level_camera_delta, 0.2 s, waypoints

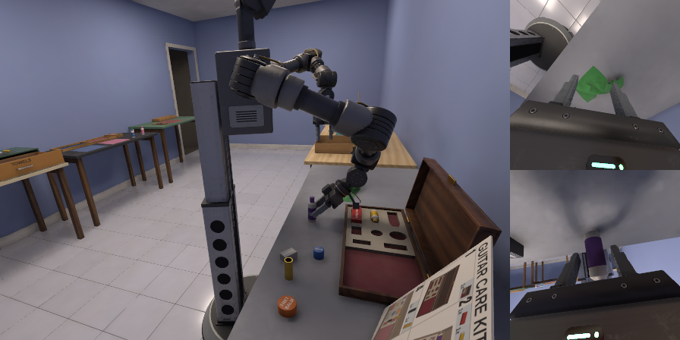R 208 498 936, -70 70 14, -19 0 -98, 56. L 342 294 1332, 1 100 0, 98 0 21, 59. Base. Camera 546, -2 32 95, 100 6 0

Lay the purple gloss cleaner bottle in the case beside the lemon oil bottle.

R499501500500500500460 L500500500 B500500500
